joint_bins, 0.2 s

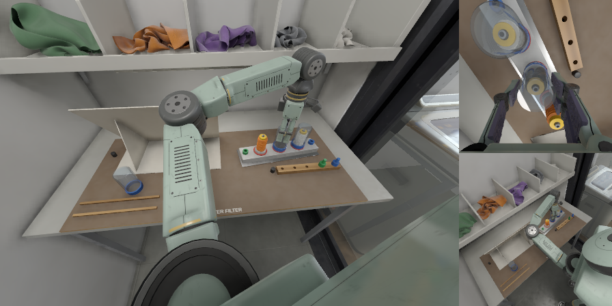R joints 5 104 79 88 76 100 35, 567 -418 921, 0 0 -100, -75 66 0, 52. Torso joints 578. Base. Head -24 47. Camera 228 -32 1307, 62 -28 -73, -41 -91 0

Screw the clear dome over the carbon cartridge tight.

129 126 126 127 130 131 210 99 128 128 128 128 128 128
